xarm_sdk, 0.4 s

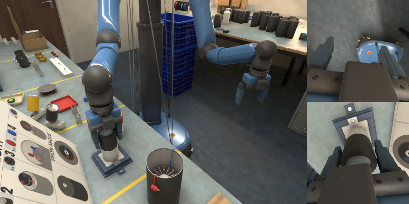R 697 -236 102, 1 -1 -100, 43 -90 1, 67. L 524 365 94, 0 0 -100, 0 -100 0, 94. Base. Camera 1173 -142 560, -82 10 -56, 13 99 -1
right.set_servo_cartesian([696.6, -235.9, 102.2, 179.4, -0.3, 25.6])
right.set_gripper_position(607)
left.set_servo_cartesian([523.6, 364.5, 93.8, 180.0, 0.0, 0.0])
left.set_gripper_position(850)
base.move(0.0, 0.0, 0.0)

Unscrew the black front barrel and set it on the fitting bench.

right.set_servo_cartesian([696.7, -236.2, 102.5, 179.8, -0.4, -24.3])
left.set_servo_cartesian([523.7, 364.6, 93.8, 180.0, 0.0, 0.0])
base.move(0.0, 0.3, 0.0)
